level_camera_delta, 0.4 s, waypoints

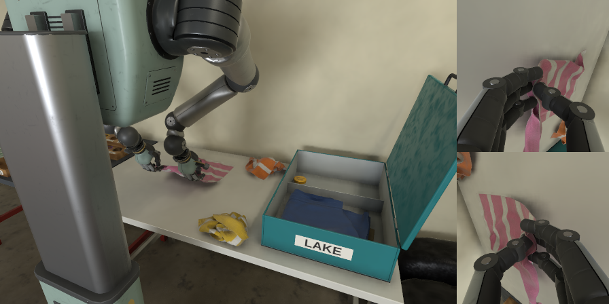R -133 552 1015, 23 81 54, -33 59 -74, 0, tips 0 -8 144, 23 -6 144, 0 8 149, -23 -5 144. L -324 555 1105, 24 81 54, 33 -59 74, 0, tips 0 10 143, 23 3 144, 0 -8 149, -23 1 144. Base. Camera 648, 0 41 91, 100 1 0

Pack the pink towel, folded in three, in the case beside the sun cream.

R465530423482500508501t500512494i500500499m500487494r500499499 L465530423482501508500t500491496i500500499m500511495r500501499 B500500500
